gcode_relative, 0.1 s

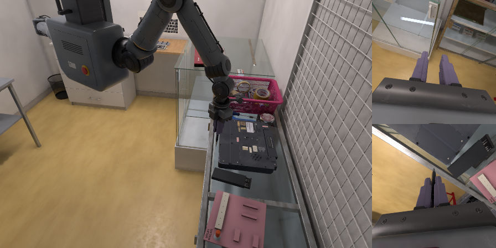R 99 -619 1132, 0 0 -100, -36 -93 0, 9. L 478 259 1165, 43 -61 -67, -82 -57 0, 26. Base. Camera -637 -931 1758, 67 43 -60, 56 -83 2

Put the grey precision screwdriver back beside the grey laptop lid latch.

T1 G91 G1 X0.0 Y0.0 Z0.0 A0.0 B0.0 C0.0 S0.3
M100 (base) -2.8 -1.5 -1.6
